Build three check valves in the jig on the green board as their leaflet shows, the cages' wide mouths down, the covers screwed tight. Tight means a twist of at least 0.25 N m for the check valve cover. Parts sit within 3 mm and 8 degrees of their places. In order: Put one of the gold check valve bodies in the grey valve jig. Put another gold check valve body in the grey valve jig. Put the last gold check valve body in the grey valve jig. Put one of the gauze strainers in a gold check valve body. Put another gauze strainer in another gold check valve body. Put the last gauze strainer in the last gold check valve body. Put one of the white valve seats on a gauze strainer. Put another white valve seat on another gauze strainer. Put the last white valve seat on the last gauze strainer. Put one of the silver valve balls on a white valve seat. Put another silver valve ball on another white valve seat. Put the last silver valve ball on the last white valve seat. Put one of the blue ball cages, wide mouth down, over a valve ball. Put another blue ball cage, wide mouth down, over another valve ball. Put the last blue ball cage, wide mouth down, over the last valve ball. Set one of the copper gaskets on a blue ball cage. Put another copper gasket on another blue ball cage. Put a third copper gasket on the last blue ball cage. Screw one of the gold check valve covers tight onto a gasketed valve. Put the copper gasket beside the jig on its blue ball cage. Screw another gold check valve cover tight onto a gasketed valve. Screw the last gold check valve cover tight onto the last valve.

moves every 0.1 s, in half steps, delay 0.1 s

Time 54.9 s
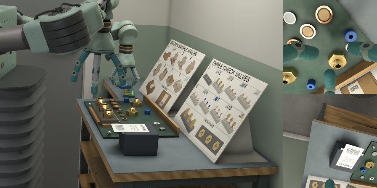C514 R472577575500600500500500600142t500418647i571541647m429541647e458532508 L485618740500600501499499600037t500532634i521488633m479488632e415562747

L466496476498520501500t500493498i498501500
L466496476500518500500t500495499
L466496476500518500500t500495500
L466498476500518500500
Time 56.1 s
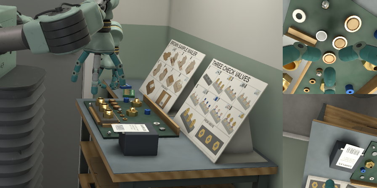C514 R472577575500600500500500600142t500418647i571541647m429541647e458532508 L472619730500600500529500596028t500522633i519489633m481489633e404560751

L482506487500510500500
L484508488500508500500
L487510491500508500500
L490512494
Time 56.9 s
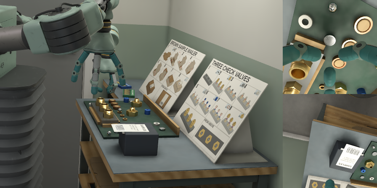C514 R472577576500600500500500600142t500418647i571541647m429541647e458532508 L469623729500600500535500594028t500522633i519489633m481489633e402560751

L498502499
hold
hold
hold
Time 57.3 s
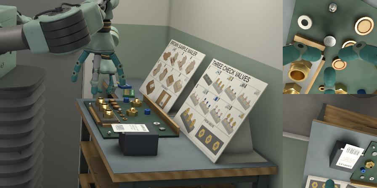C514 R472577576500600500500500600142t500418647i571541647m429541647e458532508 L469624729500600500535500594028t500522633i519489633m481489633e402560751

L498512499t500501500
L498526499t500498499i497502498m503502498
L498546499t500499500i499501500m501501500
L498556499t500497499i496502498m504503498
L498554499t500501501i501499501m499500501
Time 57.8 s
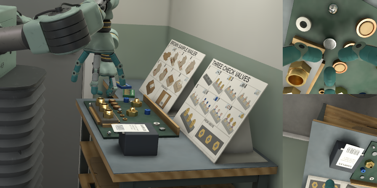C514 R472577575500600500500500600142t500418647i571541647m429541647e458532508 L469628729500600500535500594024t500521632i517490632m483490632e402562751

L499544498t500500501i501499501
L499530498
L498520499
L498510499
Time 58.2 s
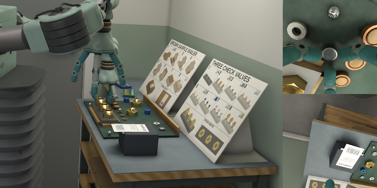C514 R472577576500600500500500600142t500418647i571541647m429541647e458532508 L469636729500600500535500594025t500521633i518490633m482490632e403564751

hold
hold
hold
Lt500495500i496502500m504502500
hold
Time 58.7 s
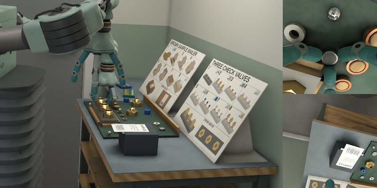C514 R472577575500600500500500600142t500418647i571541647m429541647e458532508 L469637729500600500535500594025t500520633i518490633m482490633e403564751

Lt500495500i496503500m505502500
Li496503500m505502500
Lt500500499i499501499m501501499
Lt500498497i496502497m504502497
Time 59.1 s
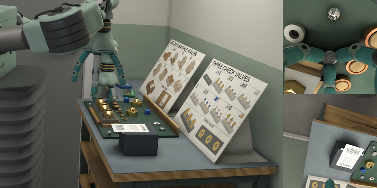C514 R472577575500600500500500600142t500418647i571541647m429541647e458532508 L469637729500600500535500594018t500517634i515491634m486492634e403564751

Lt500496497i495503496m505503496
L498490499
L497480497t500496498
L496462495
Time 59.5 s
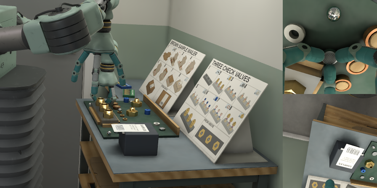C514 R472577576500600500500500600142t500418647i571541647m429541647e458532508 L469637729500600500535500594018t500517633i515492633m486492633e403564751

L497444488
L491424467
L486410444
L481412420
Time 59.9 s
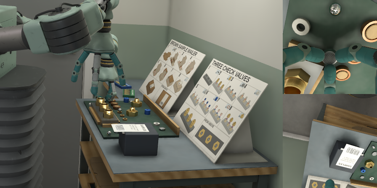C514 R472577576500600500500500600142t500418647i571541647m429541647e458532508 L468628726500600500535500594018t500517633i515492633m486492633e402561751

L479426410
L481454420
L485482440e525500493
L490502465
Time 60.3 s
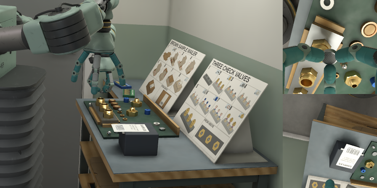C514 R472577575500600500500500600142t500418647i571541647m429541647e458532508 L466618714501600501535499594018t500517633i515492633m486492633e406561750

L495512483
L496510493
hold
hold
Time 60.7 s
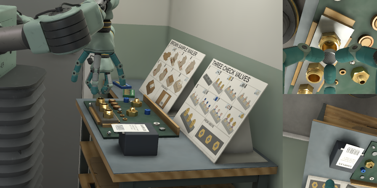C514 R472577576500600500500500600142t500418647i571541647m429541647e458532508 L465620711500600500535500594018t500517633i515492633m486492633e406561750

hold
hold
L499504498
L500512500
L499520498
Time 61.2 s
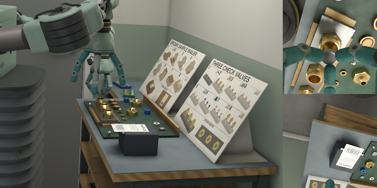C514 R472577575500600500500500600142t500418647i571541647m429541647e458532508 L465621711500600500535500594018t500517633i515492633m486492633e406561750

L499520498
L498514499
hold
hold
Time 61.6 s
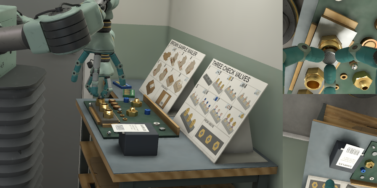C514 R472577576500600500500500600142t500418647i571541647m429541647e458532508 L465624711500600500535500594018t500517633i515492633m486492633e406562750

L498498499
Lt500497498i494502496m505504496
hold
hold
L498500499
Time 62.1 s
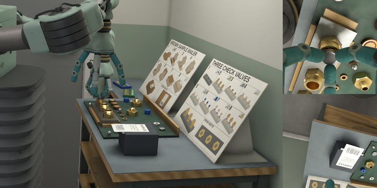C514 R472577575500600500500500600142t500418647i571541647m429541647e458532508 L465624711500600500535500594018t500517633i515491633m485492633e406562750

L497504497
L497506497
L499506496
L499504498
